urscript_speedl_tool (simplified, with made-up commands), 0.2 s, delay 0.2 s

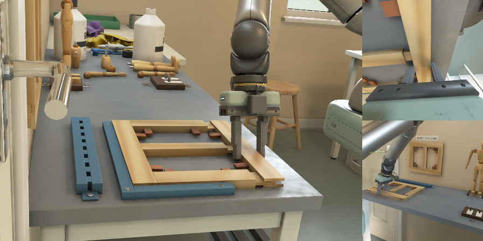R 166 324 800, 8 95 -31, 97 0 25, 40. Camera 1121, 3 32 95, 100 -9 0

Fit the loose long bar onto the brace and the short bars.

speedl(in_tool([0.003, -0.029, -0.001, 0.00, 0.00, 0.00]), a=5)
rq_move(186)
